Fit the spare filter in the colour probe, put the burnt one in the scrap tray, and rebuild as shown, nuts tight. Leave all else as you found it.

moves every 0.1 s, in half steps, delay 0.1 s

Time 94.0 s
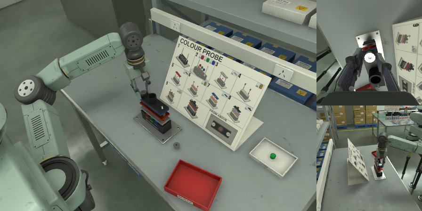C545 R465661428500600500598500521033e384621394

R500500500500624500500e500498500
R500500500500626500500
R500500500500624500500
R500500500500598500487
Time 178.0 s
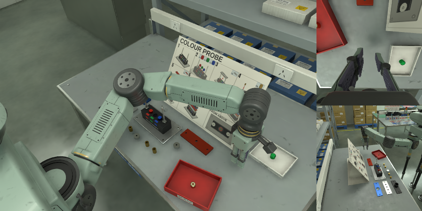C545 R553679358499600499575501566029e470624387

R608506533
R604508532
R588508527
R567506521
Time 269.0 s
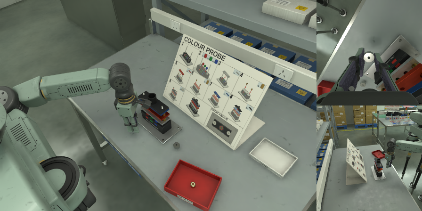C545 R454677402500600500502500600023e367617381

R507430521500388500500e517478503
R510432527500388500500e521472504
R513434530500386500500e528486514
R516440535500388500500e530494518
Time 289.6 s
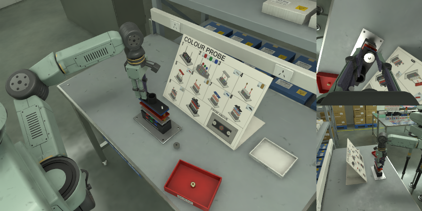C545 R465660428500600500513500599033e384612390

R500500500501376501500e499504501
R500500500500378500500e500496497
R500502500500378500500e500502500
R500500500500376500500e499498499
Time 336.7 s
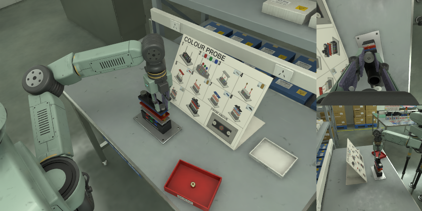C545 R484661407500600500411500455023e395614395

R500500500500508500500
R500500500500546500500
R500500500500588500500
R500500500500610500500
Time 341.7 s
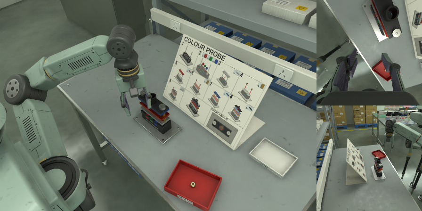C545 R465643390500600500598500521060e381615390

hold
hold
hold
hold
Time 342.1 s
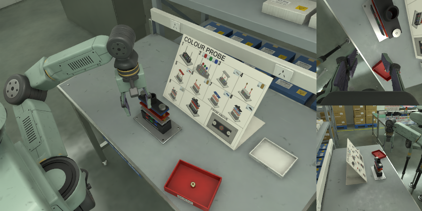C545 R465643390500600500598500521060e381615390

done
